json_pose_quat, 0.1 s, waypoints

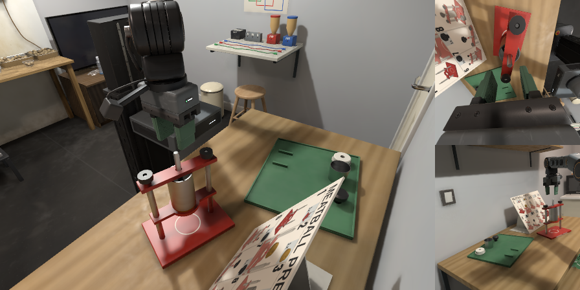R 494 -349 286, 0 0 -100, -100 -2 0, 45. Base. Camera 811 -605 545, -52 62 -58, 78 62 -4
{"arm": {"position": [0.494, -0.349, 0.286], "rotation": [0.002, -0.715, 0.700, -0.001], "gripper": 0.045}, "base": [0.000, 0.000, 0.000]}

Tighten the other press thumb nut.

{"arm": {"position": [0.482, -0.379, 0.279], "rotation": [0.003, -0.789, 0.614, -0.001]}, "base": [0.001, 0.000, 0.001]}
